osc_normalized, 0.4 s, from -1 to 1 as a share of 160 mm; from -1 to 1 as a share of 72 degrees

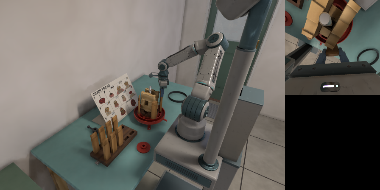R 369 -265 235, 0 0 -100, 58 -82 0, 40. Base. Camera -82 738 894, 45 -72 -53, -85 -53 1

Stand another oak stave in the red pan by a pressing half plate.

[0.003, 0.002, -0.027, 0.000, 0.000, 0.000, 0.46, 0.000, 0.000, 0.000]
